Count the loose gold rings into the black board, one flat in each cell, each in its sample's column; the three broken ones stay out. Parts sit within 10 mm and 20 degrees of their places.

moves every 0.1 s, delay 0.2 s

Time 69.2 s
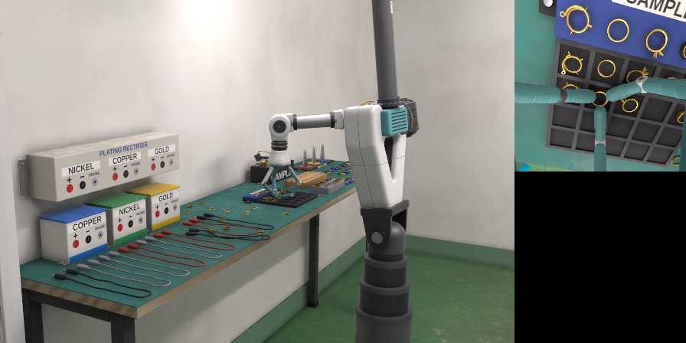C511 R522634790500600500571500570015t500487667i513507668m488507668e610553795

Rt500495500i504502500m496502500
Rm496502500
Rt500497500i503502500m497502500
Rt500497501
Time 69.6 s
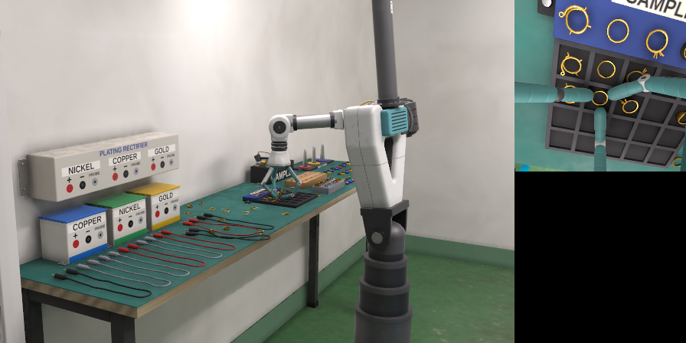C511 R522634790500600500571500570022t500483667i516508668m485508668e610553795

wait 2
R497492497500501500500t500497501
R492485494500505500500i499499500
R476482486500515501500e478494500
R460484476499526501500t500501500i499500500
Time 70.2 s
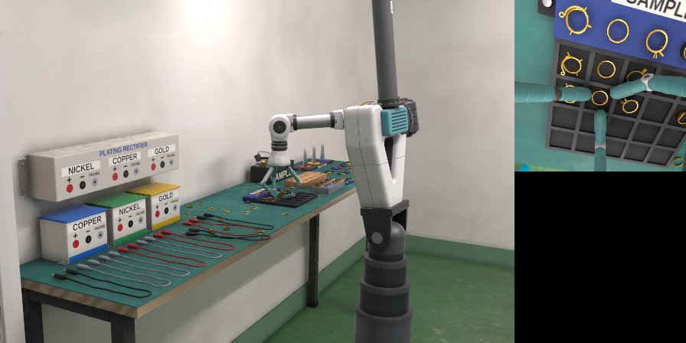C511 R521634790500600500571500570027t500480667i518510668m483510668e610553795

R447489470499537501500
R442494468499544501500
R443496468499548501500
R446497470499549501500
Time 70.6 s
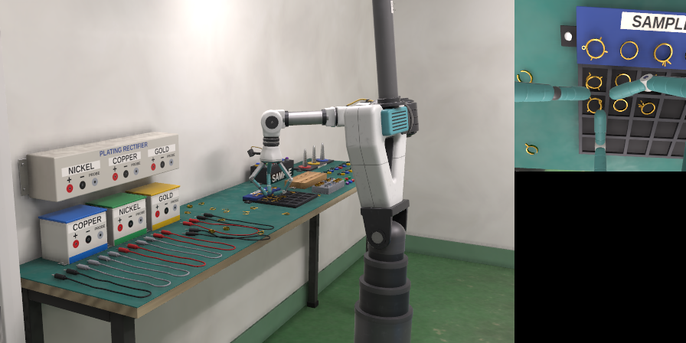C511 R511629784499600499585501552027t500480668i517510668m483510668e600552795

R449498471498550501500
R451499472498550501500
R453499473498550502500
R453499473498550502500
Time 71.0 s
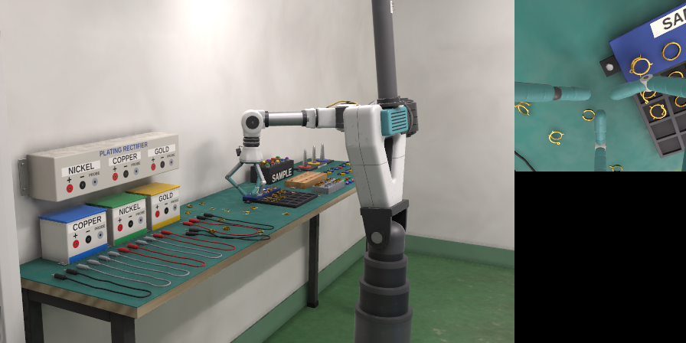C511 R493629775498600498600502501027t500480668i517510668m483510668e582554792

R453498473498550501500
R453499473497550501500
R451499472497550501500e456501476
R450499472497550501500
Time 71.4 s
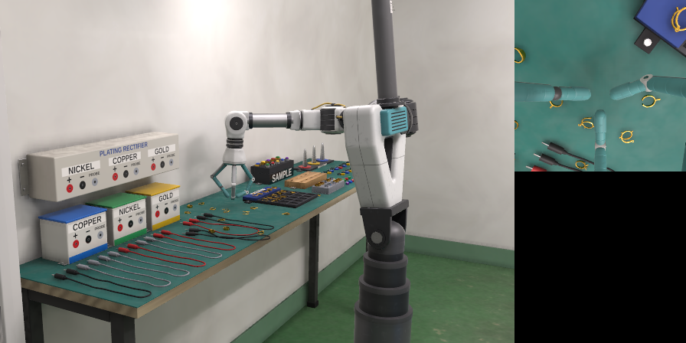C511 R478629767496600498586502449027t500480668i517510668m483510668e568555786

R447498470497550501500
R445499469496548500500
R447499470497542500500
R452500473497534500500
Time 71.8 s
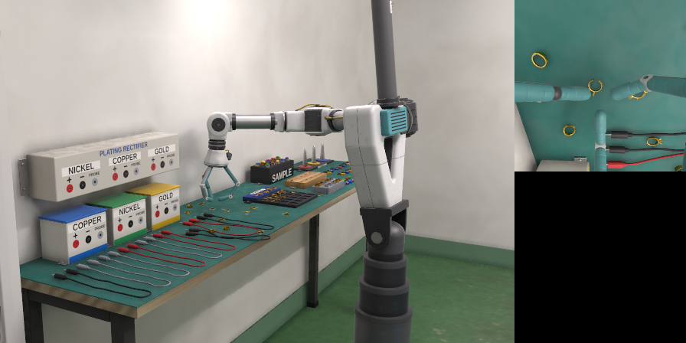C511 R462629758494600497546500411027t500480668i517510668m483510668e554555778

R463500478499524501500
R473501484499515501500
R485500490500508501500
R493500495
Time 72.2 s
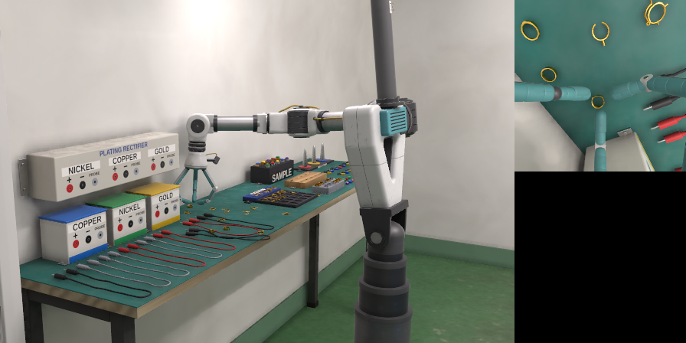C511 R446629749493600496506496400027t500480668i517510668m483510668e539555765

hold
hold
hold
hold
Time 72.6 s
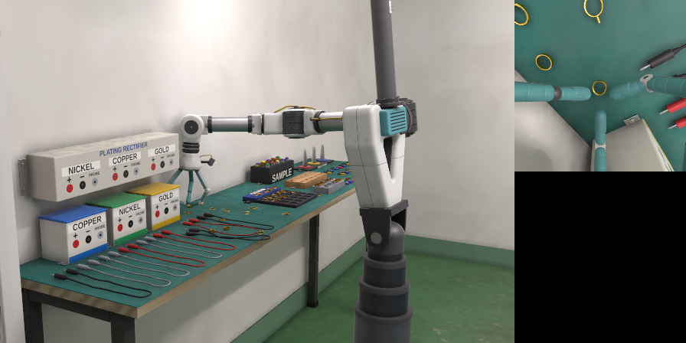C511 R442630747492600496499496400027t500480668i517510668m483510668e536555762

hold
R500504499
R500510499
R500515499
R501516499
R501513499
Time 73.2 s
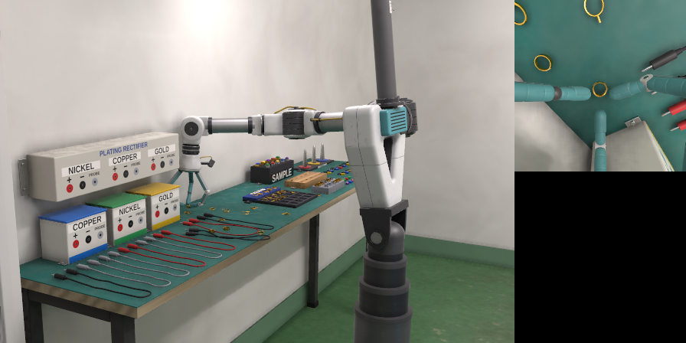C511 R441631747492600496500496400027t500480668i517510668m483510668e536556762

R501510499
R500506499
R500504499
hold
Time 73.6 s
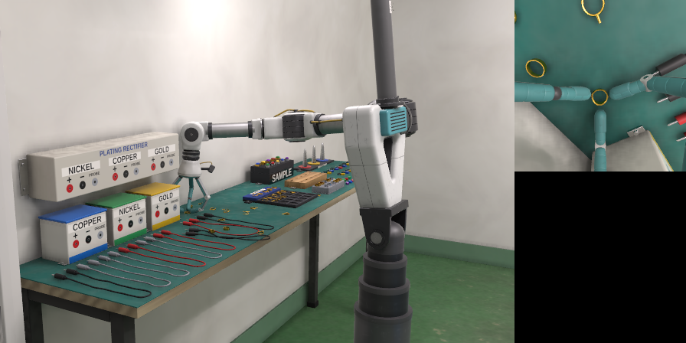C511 R442636747492600496499496400027t500480668i517510668m483510668e536558761

hold
hold
Rt500505500i496498500m504497500
hold
Rt500505500i496498500m504497500
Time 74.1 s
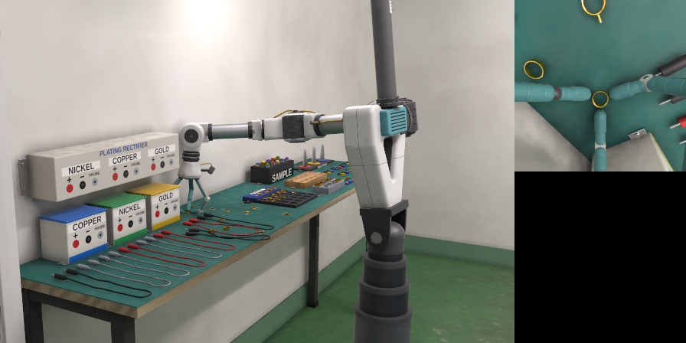C511 R441637747492600496499496400026t500481667i517510668m483510668e536559761

Rt500500499i499499499m501500499
Rt500502498i496498497m504498497
hold
Ri497498499
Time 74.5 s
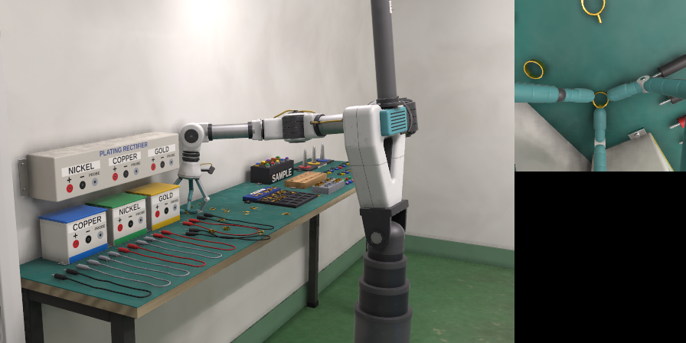C511 R441637747492600496500496400018t500485667i514508667m486508668e536559761

Ri497498499
Rt500501500
hold
hold
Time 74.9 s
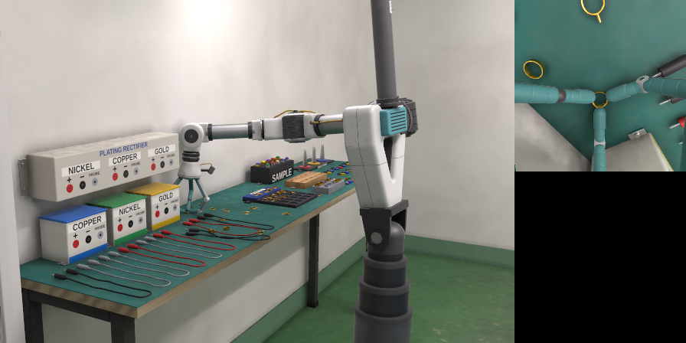C511 R441637747492600496500496400016t500487666i513507667m487507667e536559761

R501493499
R504486500
R514479507
R527476515t500502499m503499499
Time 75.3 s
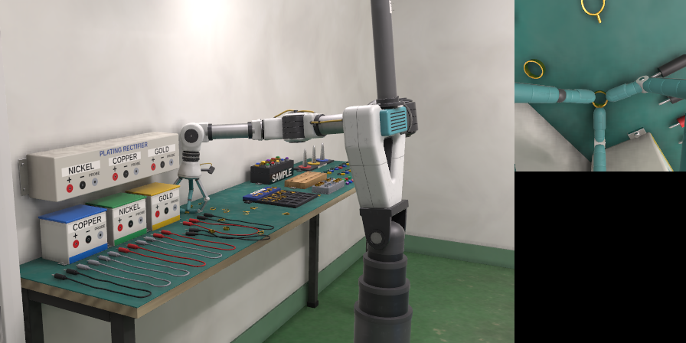C511 R441636747492600496500496400016t500486666i513507667m487507666e536559761

R544480526500499500500
R558486534
R567492540499498500500
R572496542499498500500
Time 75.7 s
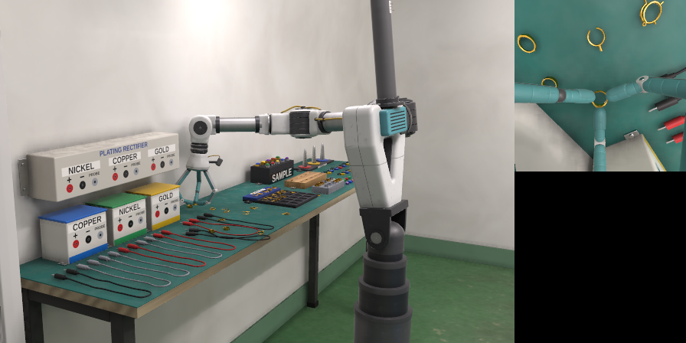C511 R450630753492600497500497400016t500486666i513507667m487507666e542556768

R573498543499497499500m502499500
R573499542500497499500
R573498543500497499500
R573499543500497499500
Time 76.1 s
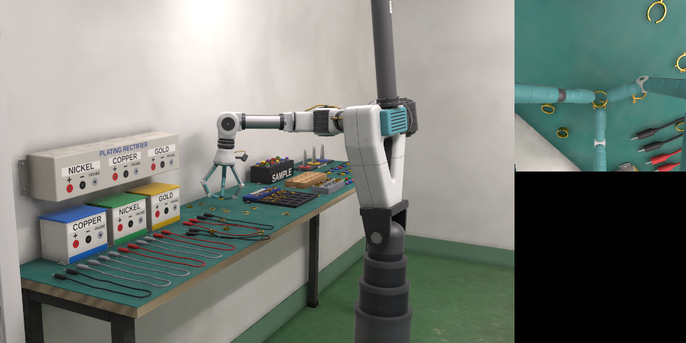C511 R473629767491600496502496400016t500486666i513507667m487507667e564557784

R574499543500497499500
R573499542500497499500
R573498542500497499500
R573498543
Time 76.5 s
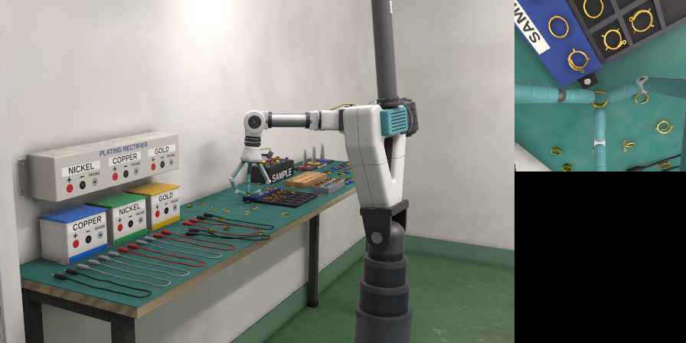C511 R496629781492600496506496400016t500486666i513507667m487507667e588556793

R573499543500498499500e571491501
R572499543500498499500e568490497
R569499540500498499500e563489494
R564501537500498499500
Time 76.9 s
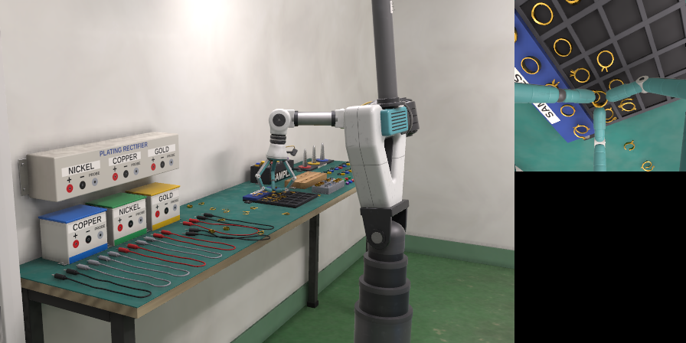C511 R519629795492600495508496400016t500486666i513507667m487507667e611555795

R552505530
R539510523
R523513513
R512513506500499500500i497499499
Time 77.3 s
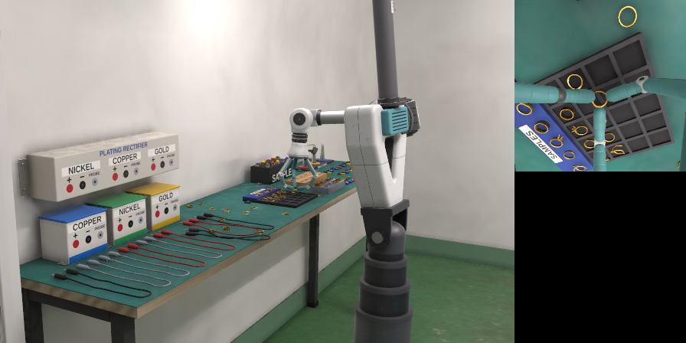C511 R537629806493600495510496401016t500486666i513507667m487507667e630551793

R504509501t500501500i499500500m501500500
Rt500499500i501500500m499500500
Rt500498500i501501500m499501500
Rt500497500i502501500m498501500
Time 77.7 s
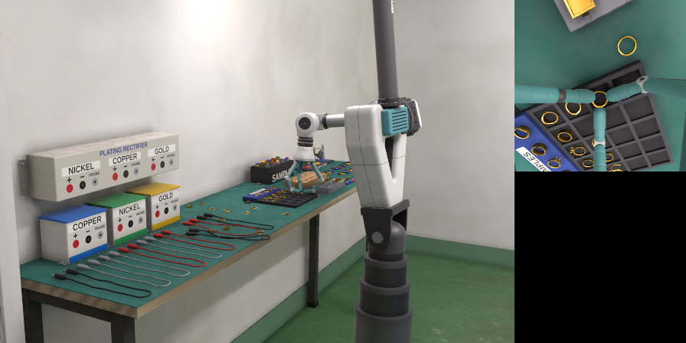C511 R543634810493600495511496401016t500486666i513507667m487507667e635552792

Rt500497500i503502500m497502500
hold
Ri503501500
hold
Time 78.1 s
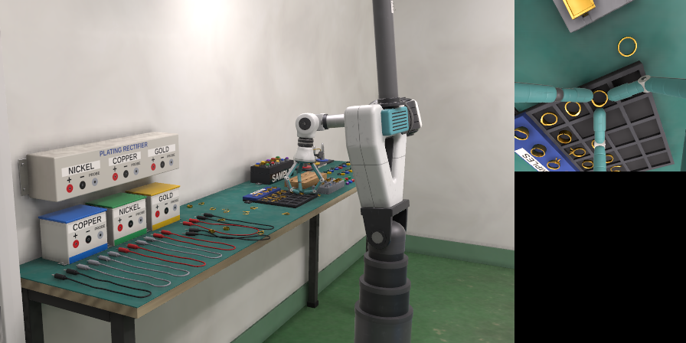C511 R543634810493600495511496401022t500483666i515509667m484508667e635552792

Rt500499500i501500500
hold
Ri499500500
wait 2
R497491495
R492484490501498500500
R479481474501493500500t500500501
R465484458501488499500t500499501i500500501
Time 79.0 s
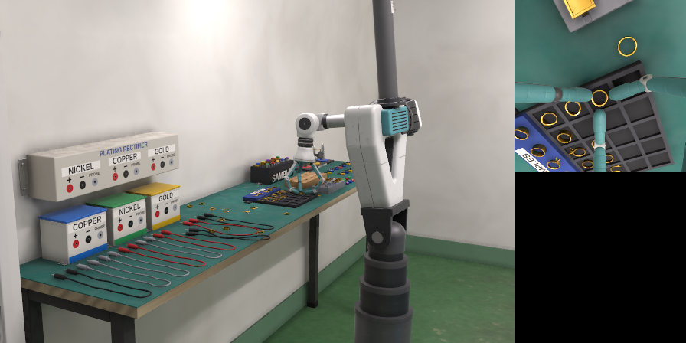C511 R543634810493600495511496401024t500482666i516509666m483509667e635552792

R453490443501482498500m500501500
R446494435501478497500e443506509
R444496431501474497500
R443498430501471497500
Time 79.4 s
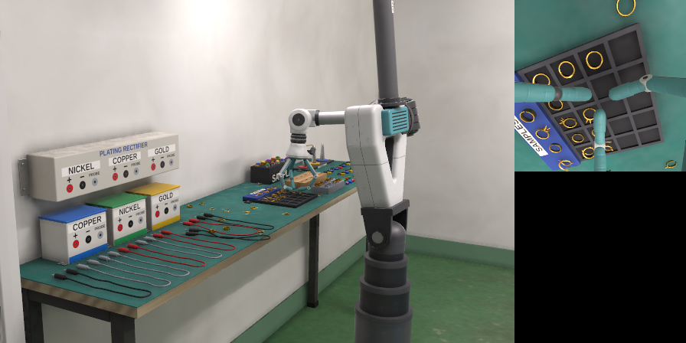C511 R534629799494600495521497402025t500481667i516509667m483509667e627552794

R443498431501469497500
R443499430501468497500
R443498430500467497500
R443498430500467496500
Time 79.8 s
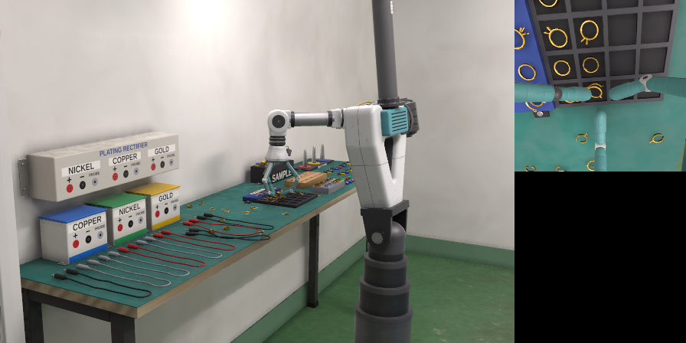C511 R516629778499600495550496413025t500481667i516509667m484510667e605554795

R443499431499468497500e418502475
R443499431499470497500
R444499432499472497500
R447498434499475498500
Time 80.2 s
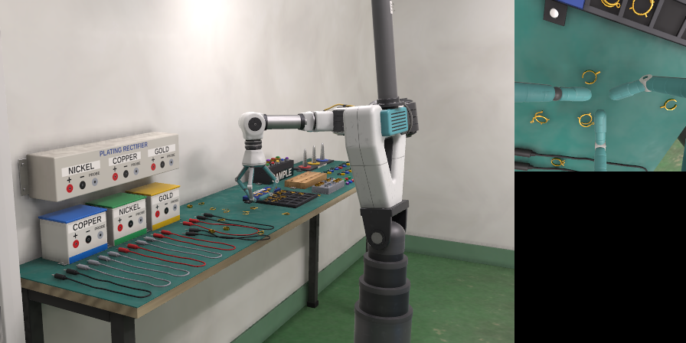C511 R498629756505600496577493437025t500481667i516509667m484510667e578556790

R453499441499479498500
R460500450498484499500
R470501462499489500500
R478501472499494500500
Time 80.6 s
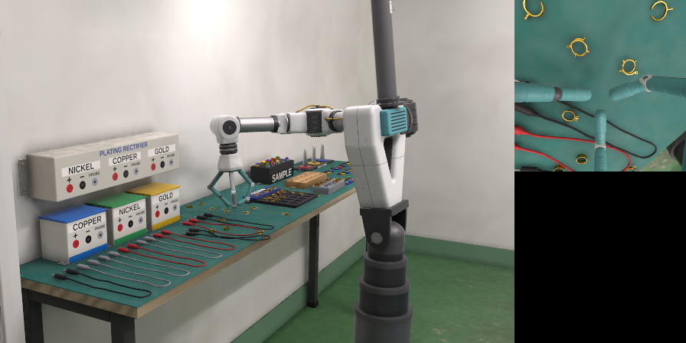C511 R481629735510599497592490461025t500481667i516509667m484510667e554556778

R487501483
hold
hold
hold
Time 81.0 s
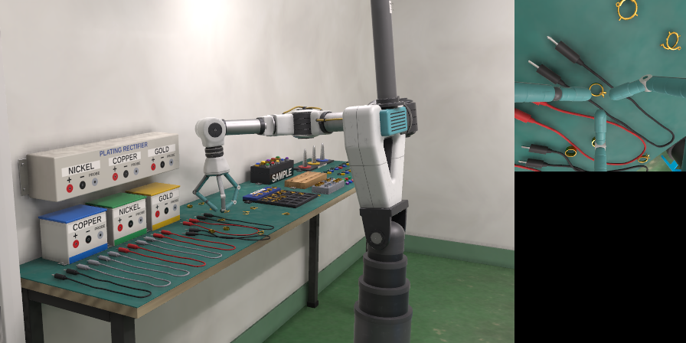C511 R473629725511599496595488471025t500481667i516509667m484510667e544557769

hold
R501504499500499500500
R501510499
R502515499
R501516499
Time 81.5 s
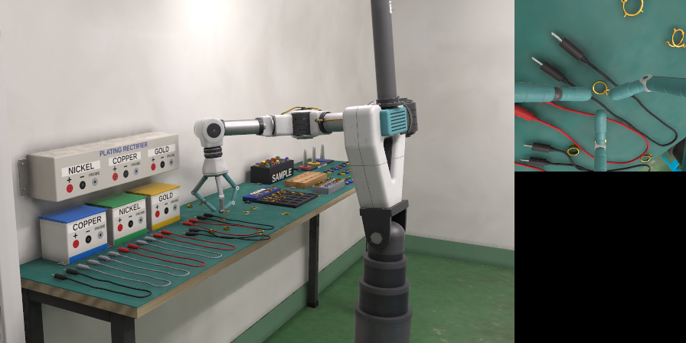C511 R472630724511599496595489471025t500481667i516509667m484510667e543557769

R501513499
R500510499
R500506499
R500504498
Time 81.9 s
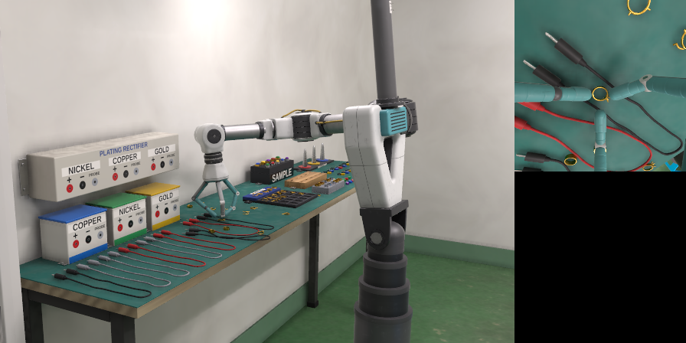C511 R473635724511599496595488472025t500481667i516509667m484510667e543559769

hold
hold
R501500499
Rt500504500i496498500m504498500
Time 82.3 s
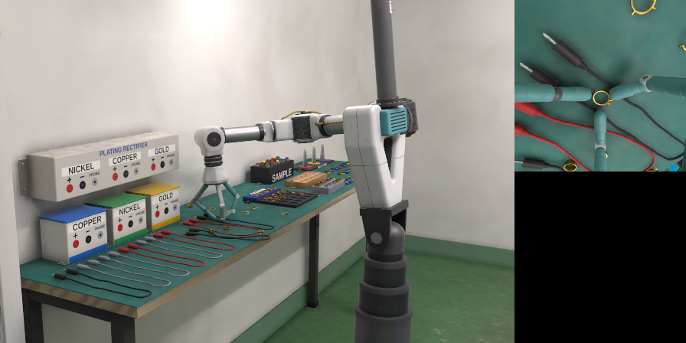C511 R472636724511599496595488472025t500481667i516509667m484510667e543560768

hold
Rt500504501i496498500m504498500
Rt500501500m501499499
Rt500502499i497498499m502498499
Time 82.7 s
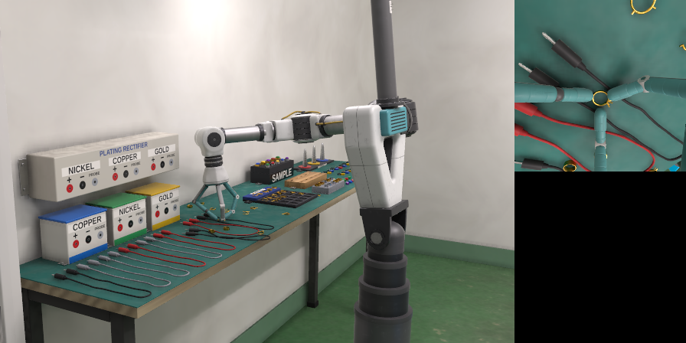C511 R473637724511599496595489472019t500484667i514508667m486508667e543560769

Rt500502499i496498498m503498499
hold
hold
Rt500502499i496498498m504498498
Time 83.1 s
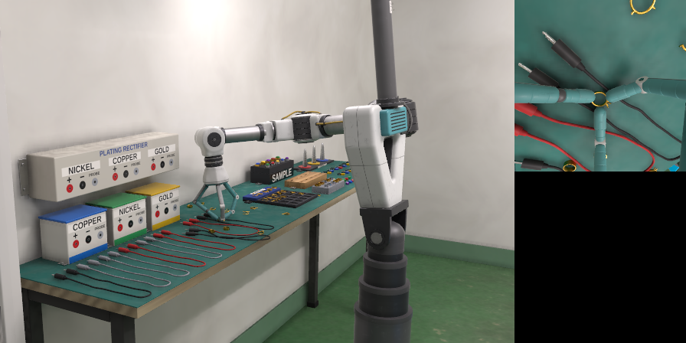C511 R473637724511599496595489472015t500486666i512507667m488507667e543560769

R500499499
R500497499
R500494499t500501500i497498499m503499499
R500489499
R500485498
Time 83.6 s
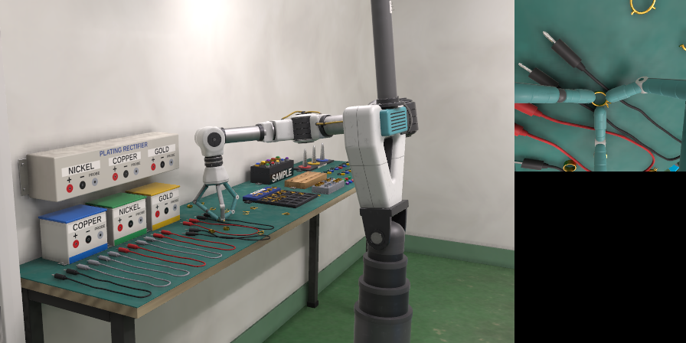C511 R473637724511599496595489472015t500486666i512507667m488507667e543560769

R501481499
R501482499
R500484499
R500489498
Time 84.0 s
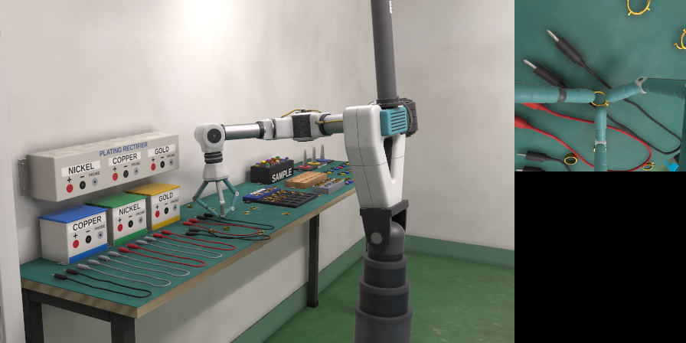C511 R473633724511599496595488472015t500486667i512507668m488507667e543559769

hold
hold
hold
hold
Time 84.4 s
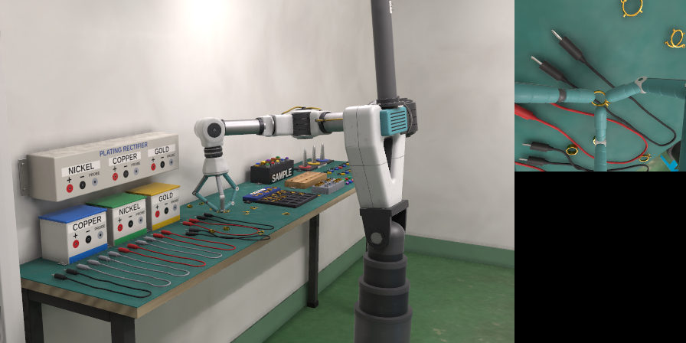C511 R472629724511599496595489472015t500486667i512507668m488507667e543557769

R505498504
R511498511
R522497523500498500500
R532498534500497500500
R544499547500495500500
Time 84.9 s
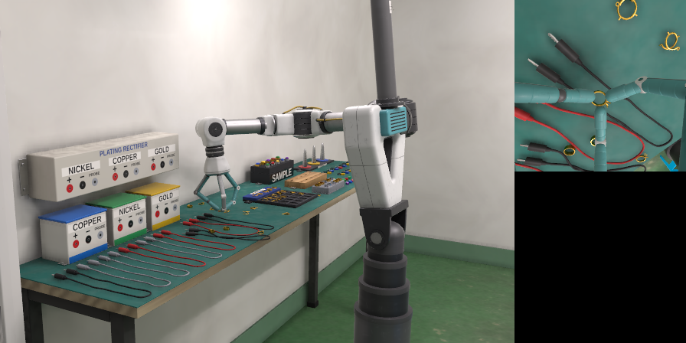C511 R474629726511599496595489472015t500486667i512507668m488507667e544557770

R553499557500493500500
R559499564500492500500
R562499566500491500500
R562499566500490500500
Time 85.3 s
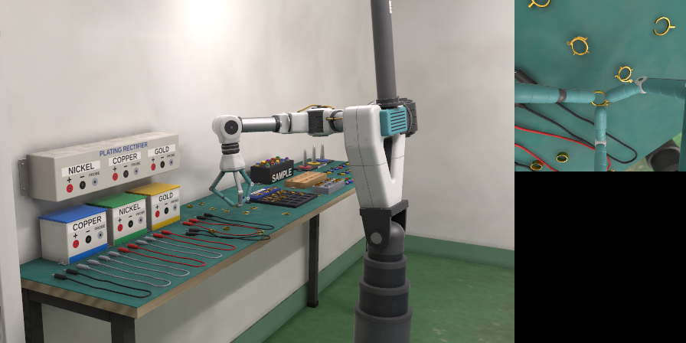C511 R485629739510599497596489476015t500486667i512507668m488507667e558556780

R562499566500490499500
R562499566501490499500
R561499566501490499500e573490515
R559499564501491499500
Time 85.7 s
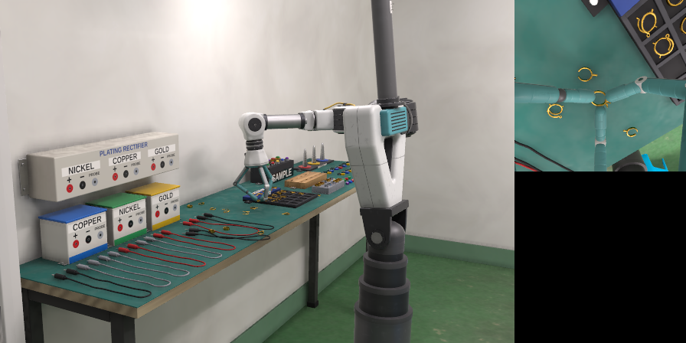C511 R507629763510599498599490488015t500486667i512507668m488507667e582555791

R556500560500492499500
R549504551500494499500
R540508542
R526511527501498500500
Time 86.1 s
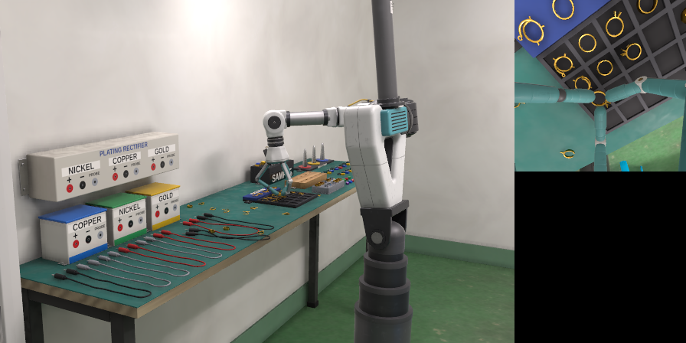C511 R526629784511599499599489498015t500486667i512507668m488507667e604552795

R514512515i498499499m502499499
R505510505t500501500i499500500m501500500
Rt500499500i501500500m499500500
Rt500498500i501501500m499501500
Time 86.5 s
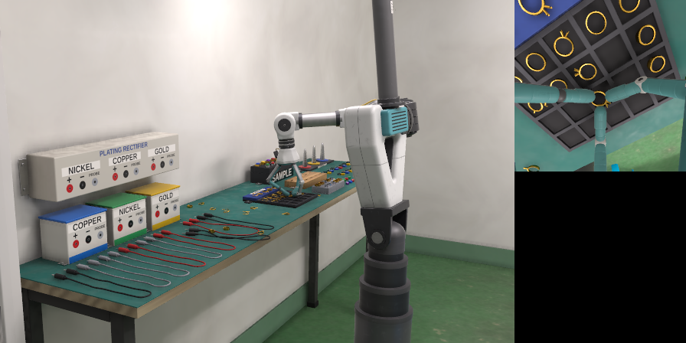C511 R535633793511599500599489500015t500486667i512507668m488507667e615552795

Rt500497500i502501500m498501500
Rt500496500i504502500m496502500
Rt500496501i504502500
Rt500496501
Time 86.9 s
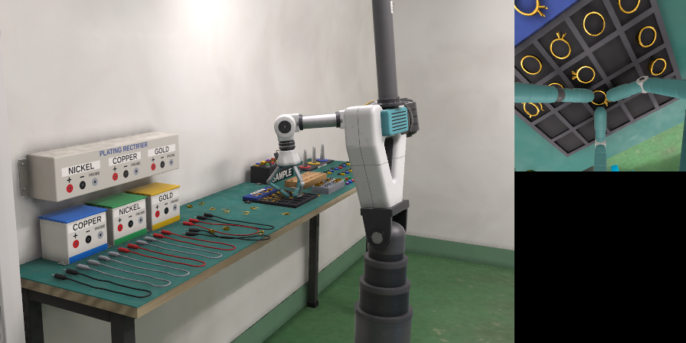C511 R535634794511599500599489500019t500485666i514508668m486508667e615553795

hold
Rt500497501
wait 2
R498492496500498500500t500498501
R493485491500496500500
R480482476499488502500
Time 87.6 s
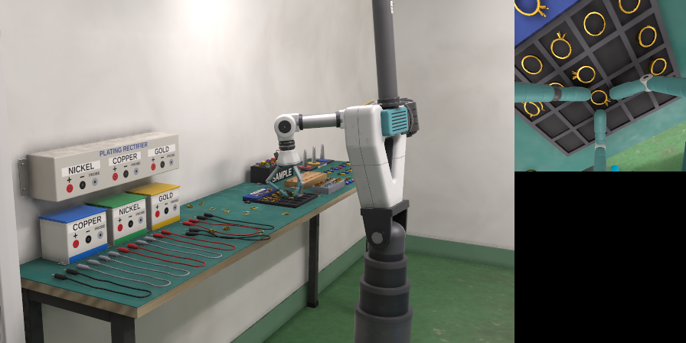C511 R535634794511599500599489500026t500481667i517510668m484509667e615553795

R466485461499479503500t500499500i501501500m498501500
R455491448499468505500e461500500
R449494442500460506500
R448496440501455506500
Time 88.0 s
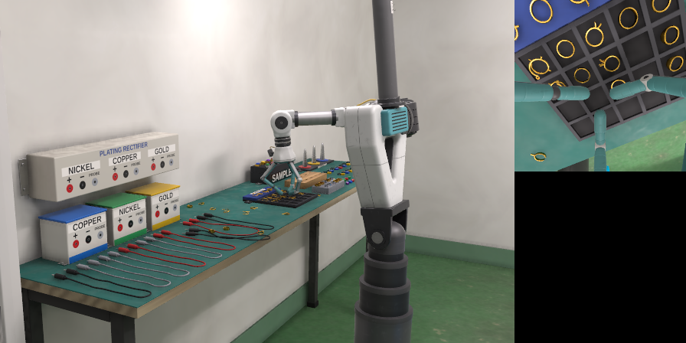C511 R528629786509600500599491514028t500479667i518510668m483510667e611552796

R449498441502453506500
R449499442502454506500
R450499443502457505500
R454499448502464504500
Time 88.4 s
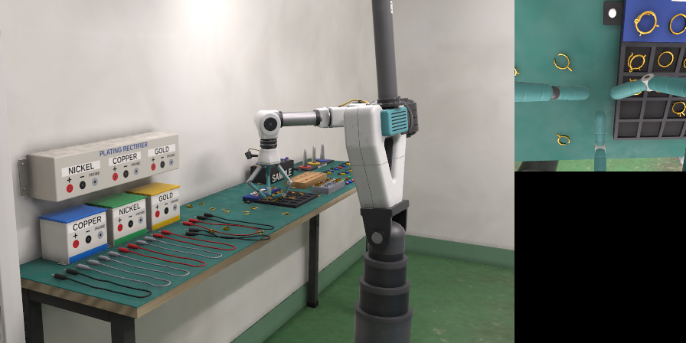C511 R511629768502600504581496559030t500478667i518510668m482510667e595553795

R461500454503472503500
R470501465502481503500
R479502474501488502500
R487501485
